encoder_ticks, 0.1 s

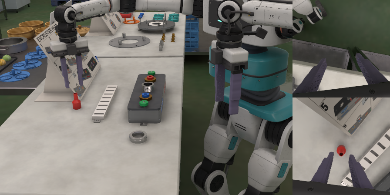R joints 96 38 -97 56 -84 90 -62, 598 -344 103, 0 0 -100, -98 18 0, 41. L joints 113 57 -99 115 105 -94 -143, 401 250 173, 1 0 -100, 35 94 0, 80. Torso joints 358. Base. Camera 1121 940 633, -50 -76 -41, -82 57 -4
3145,2480,942,2685,1092,3073,1343,41,3338,2698,921,3354,3248,975,419,80,358,0,0,2048

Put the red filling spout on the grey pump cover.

3141,2480,942,2687,1091,3068,1345,41,3338,2698,921,3354,3248,975,419,80,358,0,0,2048
